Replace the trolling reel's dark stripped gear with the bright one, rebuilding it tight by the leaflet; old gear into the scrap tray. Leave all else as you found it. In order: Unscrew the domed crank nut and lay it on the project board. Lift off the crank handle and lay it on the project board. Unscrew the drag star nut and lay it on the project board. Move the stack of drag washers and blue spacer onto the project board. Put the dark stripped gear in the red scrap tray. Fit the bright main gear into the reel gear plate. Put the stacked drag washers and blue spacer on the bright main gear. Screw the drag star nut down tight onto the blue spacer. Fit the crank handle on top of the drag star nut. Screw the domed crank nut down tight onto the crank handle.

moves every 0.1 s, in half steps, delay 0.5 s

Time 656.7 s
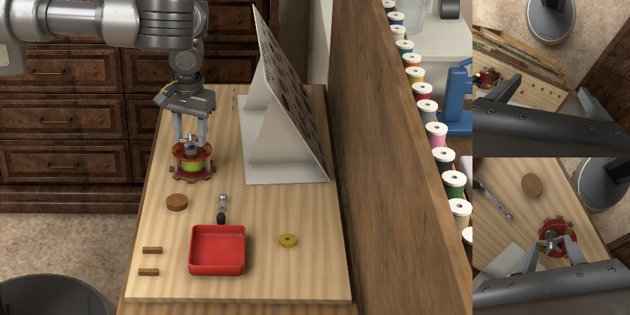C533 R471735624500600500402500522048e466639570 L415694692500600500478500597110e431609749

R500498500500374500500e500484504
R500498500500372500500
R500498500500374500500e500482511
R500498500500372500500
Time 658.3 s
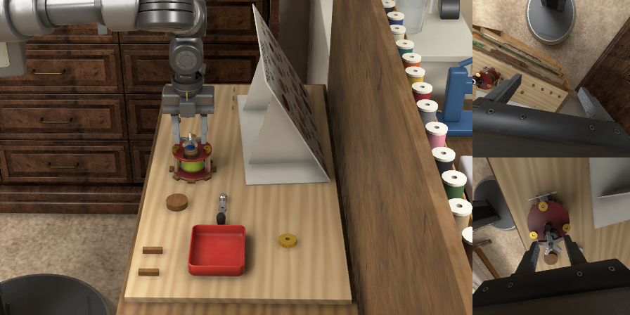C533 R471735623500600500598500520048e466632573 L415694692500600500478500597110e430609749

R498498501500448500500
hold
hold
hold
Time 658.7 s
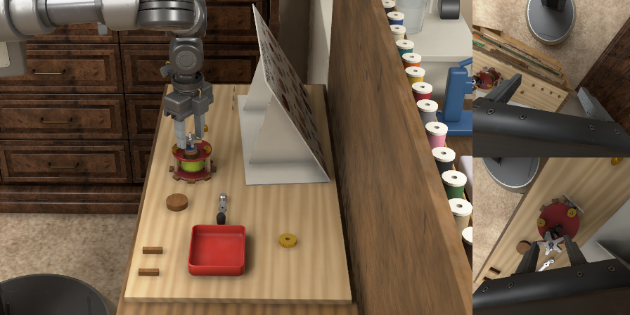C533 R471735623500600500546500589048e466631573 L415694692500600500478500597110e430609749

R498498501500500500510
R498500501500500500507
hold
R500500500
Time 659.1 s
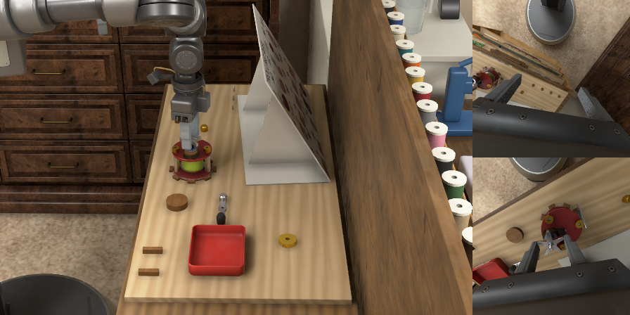C533 R471735623500600500524500597048e466629574 L415694692500600500478500597110e431609749

R502500499500518500500
R502500499500552500500
R500500500500584500500
R500500500500608500500
R500500500500618500500e500510496
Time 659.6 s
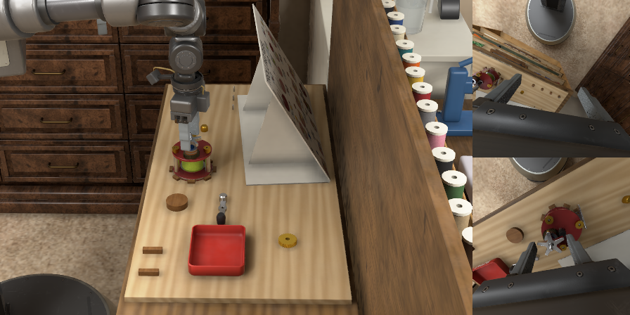C533 R470735624500600500524500597055e466629574 L414694692500600500478500597110e431609749

R500500500500624500500
R500498500500624500500
R498500501500624500500
R497500499500624500500e499510494
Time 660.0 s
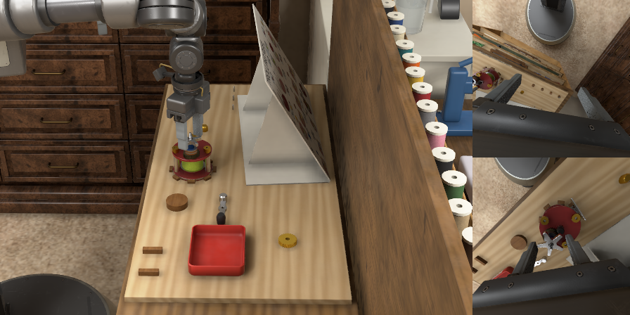C533 R471735624500600500561500579055e466632573 L415694692500600500478500597110e431609749

R500500500500624500500
R500500500500624500500
R500500500500624500500
R498500501500622500500e499512494
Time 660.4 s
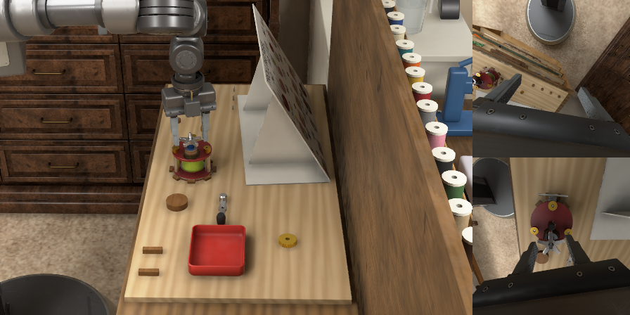C533 R471735624500600500600500505055e466634572 L415694692500600500478500597110e431609749

R500500500500622500500
R500500500500624500500e500506500
R500500500500624500500
R500500500500624500500
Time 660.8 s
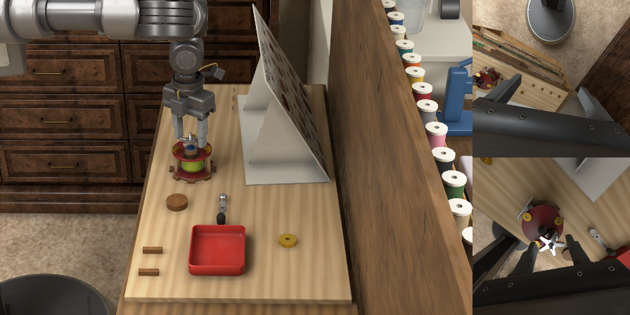C533 R470735624500600500568500426055e466637570 L415694692500600500478500597110e431609749

R500500500500624500500
R500500500498624501500
R498500501500624500500e500508496
R498500501500624500500e501492502
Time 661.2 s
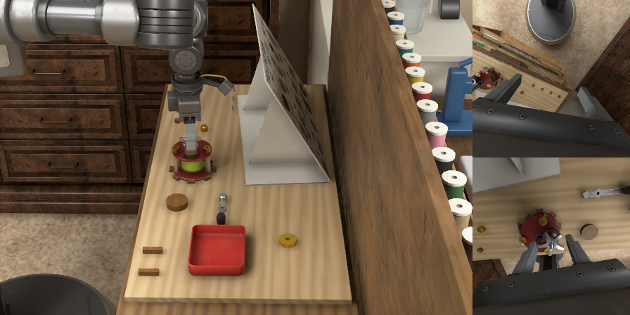C533 R471735624500600500488500401055e466639569 L415694692500600500478500597110e431609749

R498498501500624500500e501486502
R500498500500624500500
R500500500501626502500e498508496
R500500500501624502500
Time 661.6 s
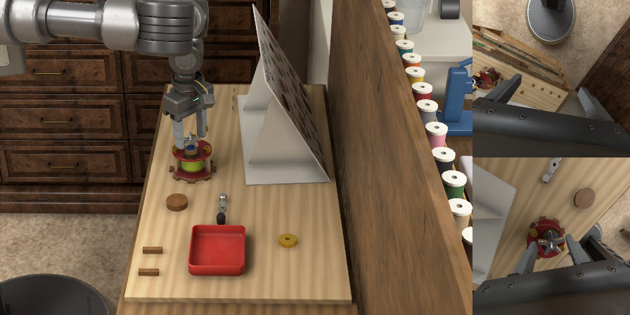C533 R471735623500600500416500445055e466642569 L415694692500600500478500597110e431609749

R500500500500624500500
R500500500500604500500e499506498
R498500501500572500500
R500500500500538500487
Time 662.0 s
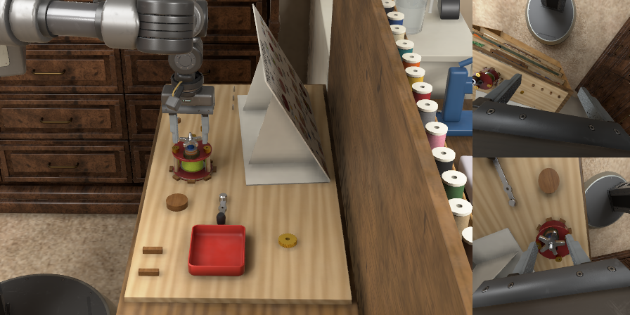C533 R470735624500600500404500529055e466641568 L414694692500600500478500597110e430609749

hold
R499500498500504500500
hold
hold
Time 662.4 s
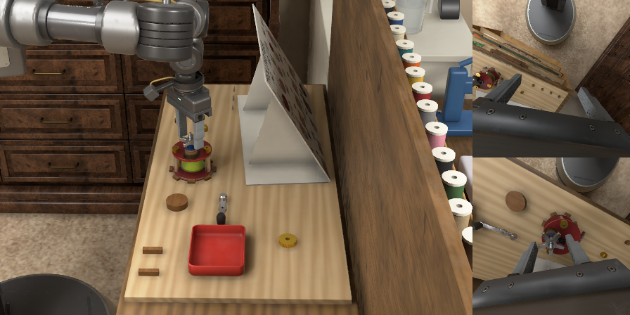C533 R471735624500600500452500588055e466643568 L415694692500600500478500597110e430609749

hold
R500500500500480500492
R500500500500448500500
R500500500500414500500
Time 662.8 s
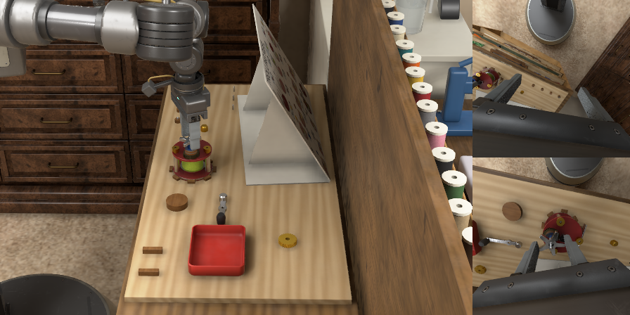C533 R471735624500600500463500593048e466643568 L415694692500600500478500597110e430609749

R500500500500390500500e501488506
R500500500500378500500
R500498500500374500500
R500498500500374500500e501484508
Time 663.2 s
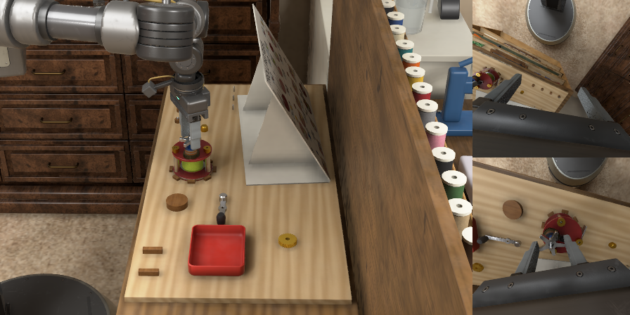C533 R471735624500600500449500586048e466643568 L415694692500600500478500597110e430609749

R500498500500374500500
R500498500500372500500
R500498500500374500500
R500498500500372500500e501484506
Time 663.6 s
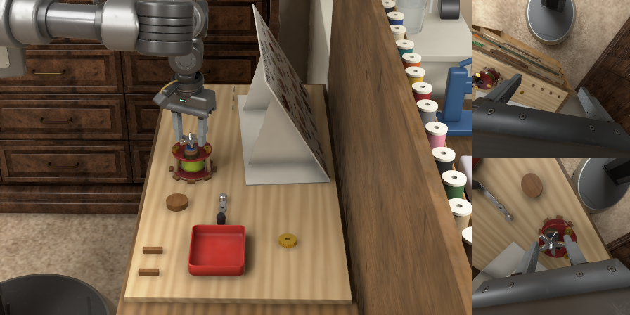C533 R471735624500600500402500521048e466641569 L414694692500600500478500597110e430609749

R500498500500372500500
R500498500500372500500
R500498500500374500500e501484506
R500498500500374500500
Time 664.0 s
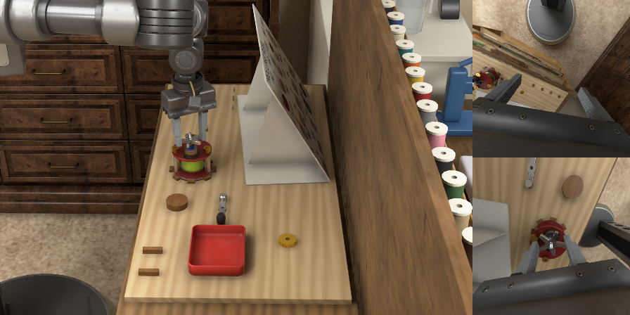C533 R470735624500600500421500438048e466639570 L415694692500600500478500597110e431609749

R500498500500374500500
R500498500502372499500e499484507
R500498500502374499500
R500498500500374500500
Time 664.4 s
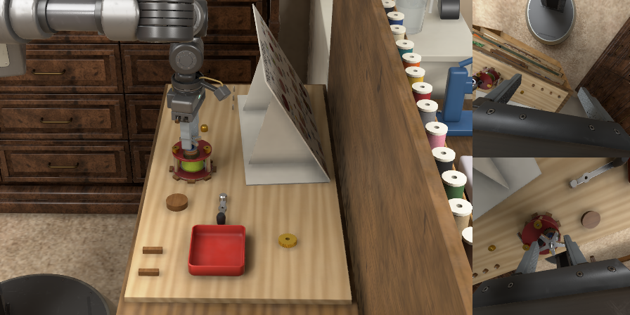C533 R470735624500600500499500400048e466636571 L415694692500600500478500597110e430609749

R500498500500374500500
R500498500500374500500e500502500
R500498500500374500500
R500498500500374500500
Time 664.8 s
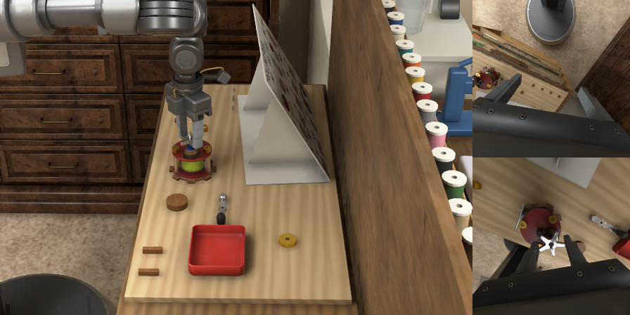C533 R470735623500600500577500437048e466632573 L415694692500600500478500597110e430609749

R498498501500372500500
R498498501500372500500
R498498501500372500500e500484509
R498498501500400500500
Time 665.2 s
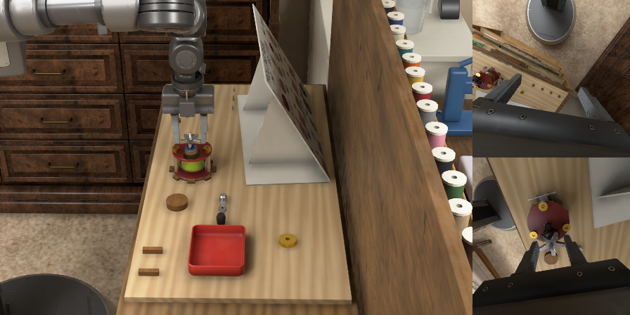C533 R471735623500600500598500520048e466632573 L415694692500600500478500597110e430609749

R498498501500448500500
hold
hold
hold
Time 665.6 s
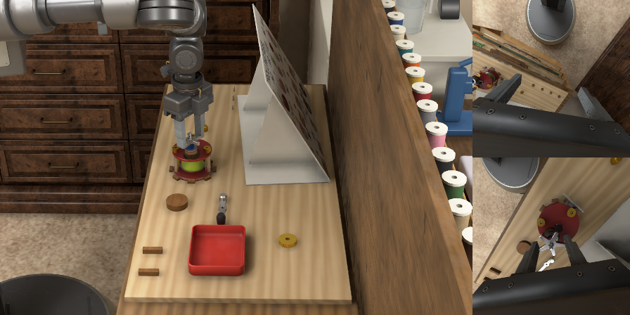C533 R471735623500600500546500589048e466630574 L415694692500600500478500597110e431609749

R498500501500500500510
R498500501500500500507
hold
hold
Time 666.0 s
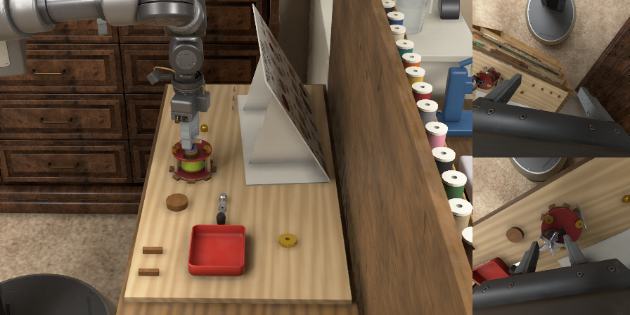C533 R471735623500600500524500597048e466629574 L415694692500600500478500597110e430609749

R502500499500518500500
R502500499500550500500
R500498500500584500500
R500498500500608500500e499508494
R500500500500618500500
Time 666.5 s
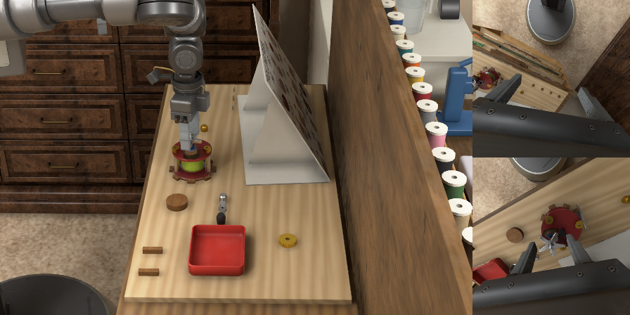C533 R470735624500600500524500597055e466629575 L414694692500600500478500597110e430609749

R500500500500624500500
R498500501500624500500
R500500500500624500500e500510496
R500500500500624500500
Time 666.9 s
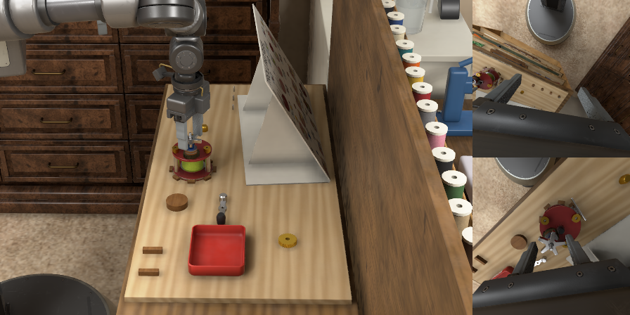C533 R471735624500600500561500579055e466631573 L415694692500600500478500597110e430609749

R500500500500624500500
R498500501500624500500
R500500500500624500500e499510494
R500500500500624500500
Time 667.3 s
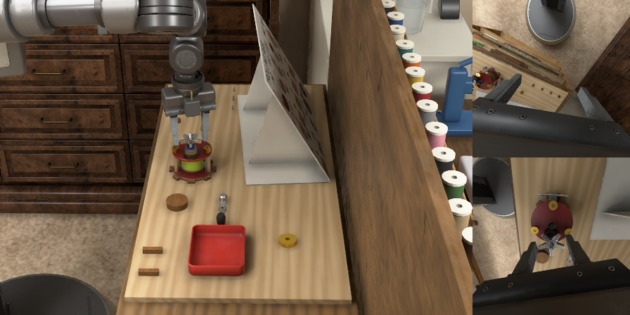C533 R470735624500600500600500505055e466634572 L415694692500600500478500597110e430609749

R500500500500622500500
R498500501500624500500
R500500500500624500500e500508500
R499500498498624501500
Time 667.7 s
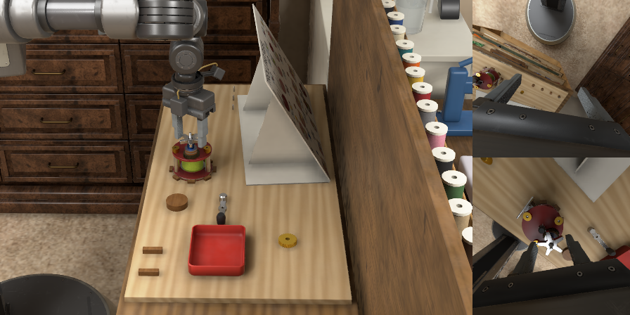C533 R471735624500600500568500426055e466636570 L415694692500600500478500597110e430609749

R500498500500624500500
R498500501500624500500
R500500500500624500500e499510498
R500500500500624500500
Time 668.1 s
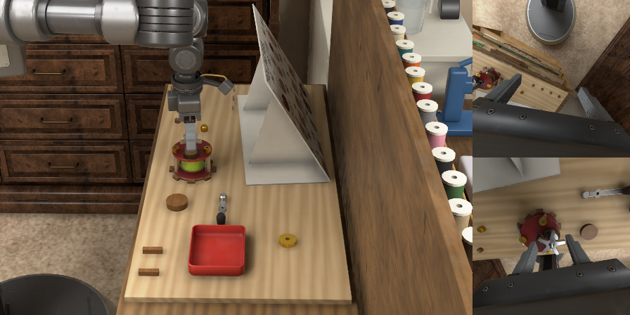C533 R470735624500600500488500401055e466639569 L415694692500600500478500597110e430609749

R500498500500622500500e501488502
R498500501500622500500
R500500500500624500500e500498500
R498502501501624502500
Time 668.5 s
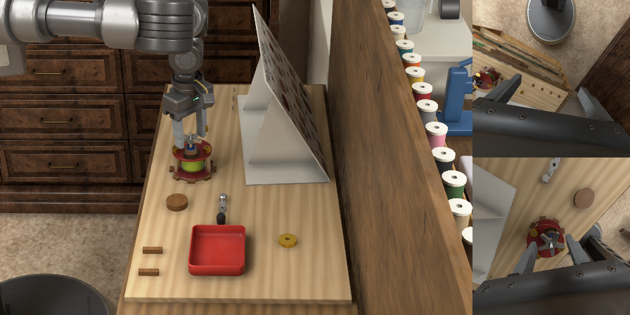C533 R470735624500600500416500446055e466641568 L415694692500600500478500597110e430609749

R500498500501626502500
R500498500500606500500e500506496
R500500500500572500500
R498500501500536500487
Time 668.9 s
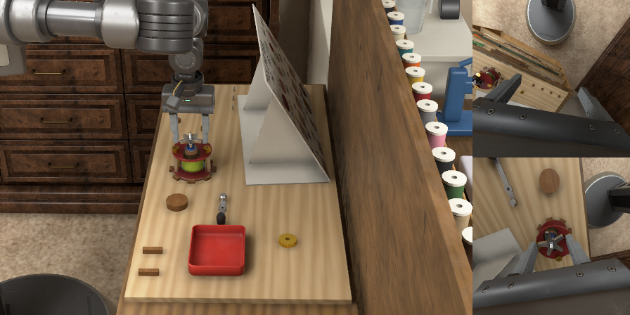C533 R470735624500600500404500529055e466641569 L415694692500600500478500597110e431609749

R498500501500514500500
R500500500
hold
R500500500500482500500
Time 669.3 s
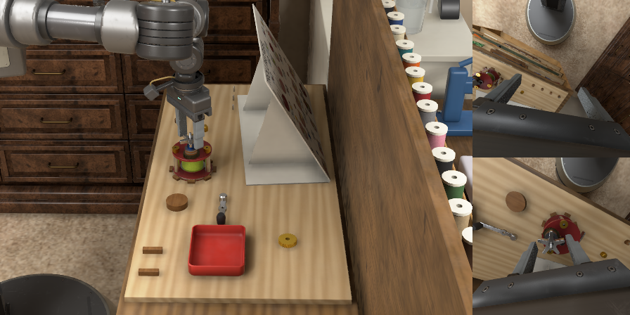C533 R471735623500600500453500588055e466642568 L415694692500600500478500597110e431609749

R500500500500448500492
R500500500500414500500e501488502
R500500500500390500500
R500500500500378500500
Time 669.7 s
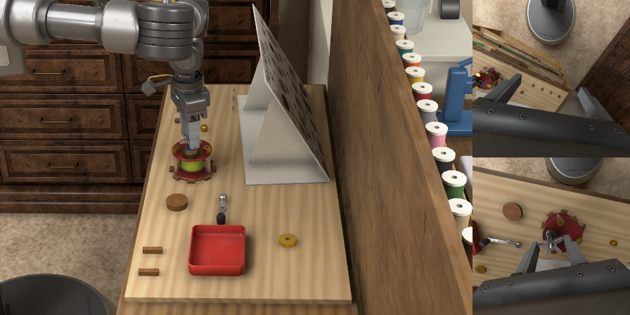C533 R470735624500600500463500593048e466643568 L415694692500600500478500597110e431609749

R500500500500374500500e501488506
R500500500500374500500
R500500500500374500500
R500500500500374500500e501482508
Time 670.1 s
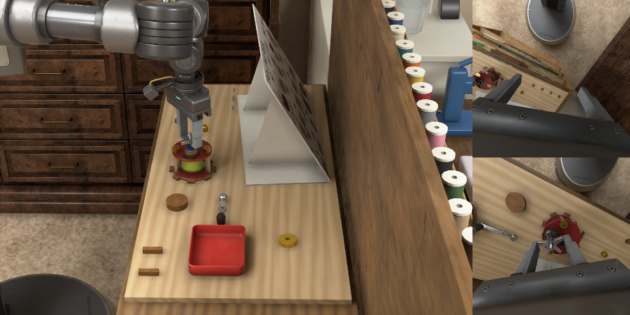C533 R470735623500600500428500569048e466641568 L414694692500600500478500597110e430609749

R500500500500374500500
R500500500500374500500
R500500500500372500500
R500500500500372500500e501486506
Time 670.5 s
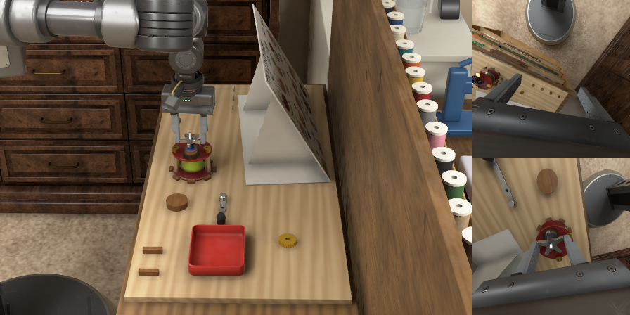C533 R470735623500600500401500488048e466639569 L414694692500600500478500597110e430609749

R500500500500372500500
R498500501500374500500
R500500500500372500500e501488506
R500500500500372500500
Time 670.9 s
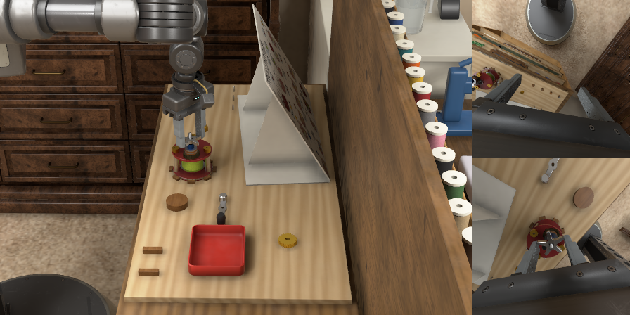C533 R471735623500600500446500416048e466636571 L415694692500600500478500597110e430609749

R500500500500374500500e500482504
R500500500500374500500
R500500500500374500500e499498498
R500500500501374502500
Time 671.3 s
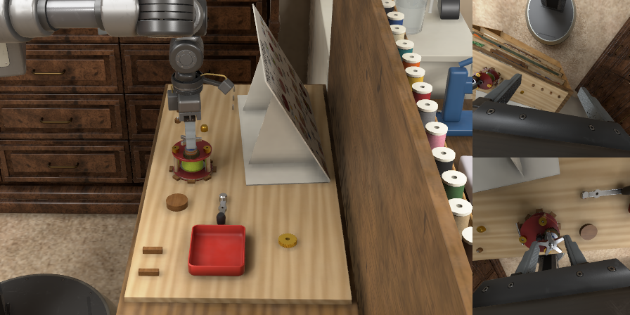C533 R471735624500600500532500405048e466633572 L415694692500600500478500597110e430609749

R500500500501372502500
R500500500500372500500
R500500500500372500500e500504496
R500500500500374500500
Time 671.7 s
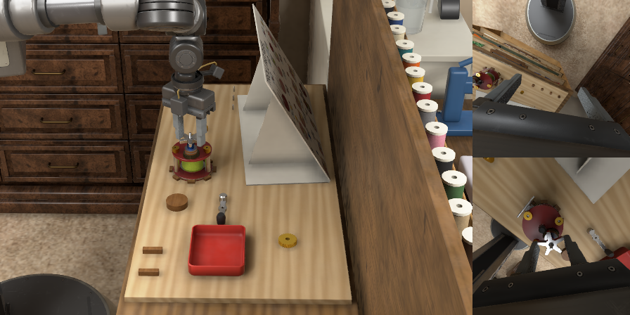C533 R471735624500600500594500465048e466631573 L414694692500600500478500597110e430609749

R500500500500374500500
R500500500500398500500
R500500500500446500500
hold
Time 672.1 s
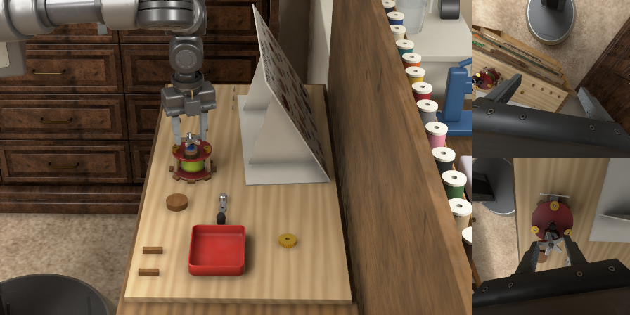C533 R470735624500600500586500551048e466631573 L414694692500600500478500597110e430609749

R500500500500498500500
hold
R500500500500500500510
R500500500500500500507
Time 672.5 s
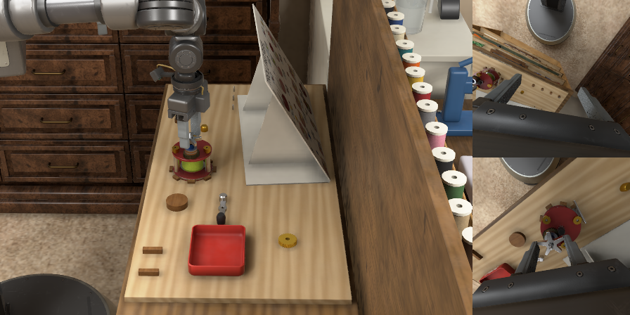C533 R470735624500600500527500596048e466631573 L414694692500600500478500597110e430609749

hold
hold
R500500500500506500500
R500500500500532500500
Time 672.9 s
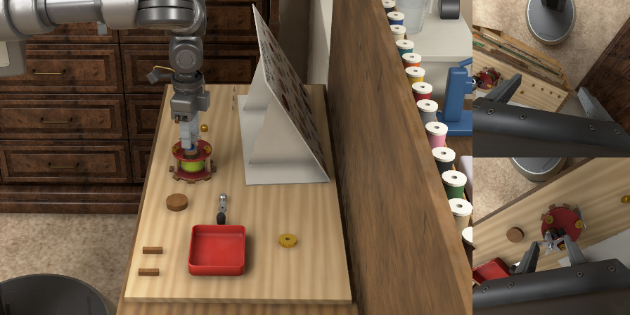C533 R470735624500600500524500597050e466631573 L415694692500600500478500597110e430609749

R500498500500564500500
R500498500500594500500
R499500498500612500500
R500500500500616500500
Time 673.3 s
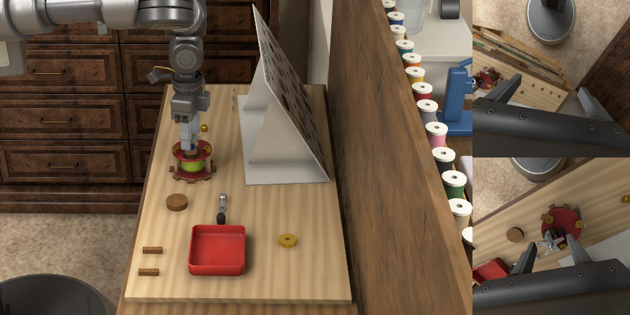C533 R471735624500600500525500597055e466631573 L415694692500600500478500597110e430609749

R500500500500618500500
R498500501500620500500e500510496
R498500501500620500500
R498500501500620500500
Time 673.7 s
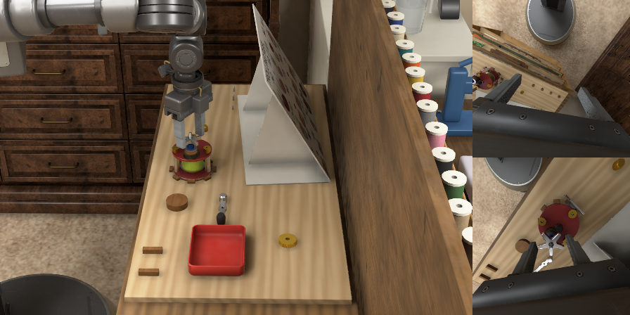C533 R471734624500600500575500566055e466633572 L415694692500600500478500597110e430609749

R500500500500618500500
R500500500500620500500e499510494
R500500500500620500500
R500500500500620500500
